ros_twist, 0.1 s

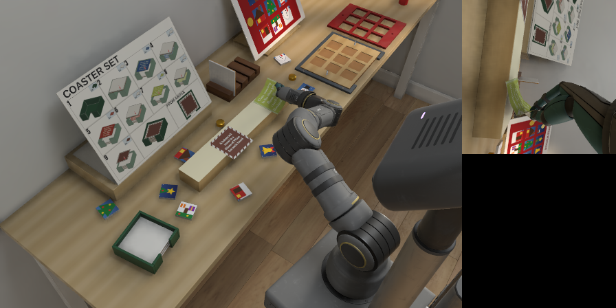R 591 -326 105, 66 -55 -52, 75 56 36, 0, tips 12 36 104, 18 42 105, 1 44 105. Base. Camera -102 552 1094, 47 -44 -76, -69 -73 0

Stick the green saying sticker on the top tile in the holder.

twist: {linear: {x: 0.008, y: -0.005, z: 0.068}, angular: {x: 0.66, y: 0.17, z: -0.09}}
gripper: {position: 0.000}
thumb: {thumb_x: 0.000, thumb_y: 0.000, thumb_z: 0.000}
index: {index_x: 0.000, index_y: 0.000, index_z: 0.000}
middle: {middle_x: 0.000, middle_y: 0.000, middle_z: 0.000}
cmd_vel: {linear: {x: 0.000, y: 0.000}, angular: {z: 0.00}}
